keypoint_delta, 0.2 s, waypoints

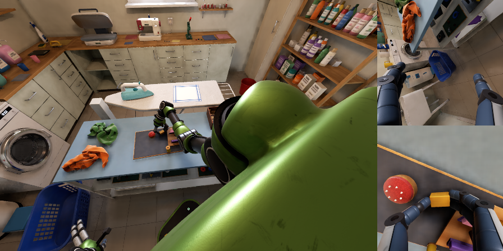R -216 825 581, -4 100 -3, 79 5 61, 35, tips 0 -26 145, 12 25 146, -12 25 146. L -418 713 -37, -59 69 42, 56 72 -41, 126, tips 0 75 145, 12 -74 147, -12 -74 147. Base. Head -48 52. Camera 855, 0 79 61, 100 0 0

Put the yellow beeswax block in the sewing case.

R501498501511501509487499491t500506499i500496499m500496499 L500500500 B500500500
